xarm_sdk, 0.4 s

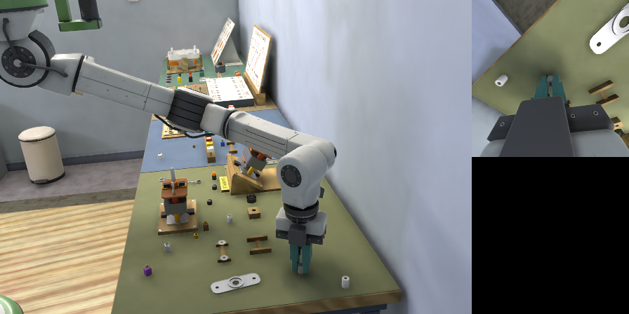R 873 -253 21, 0 0 -100, -90 44 0, 12. Base. Camera 688 -992 608, 8 91 -40, 99 -11 -6
arm.set_servo_cartesian([873.5, -253.2, 21.0, -179.9, 0.3, -116.3])
arm.set_gripper_position(109)
base.move(0.0, 0.0, 0.0)

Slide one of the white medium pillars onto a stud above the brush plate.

arm.set_servo_cartesian([870.8, -250.9, 42.2, -179.9, 0.3, -115.3])
arm.set_gripper_position(0)
base.move(-0.1, 0.0, 0.0)
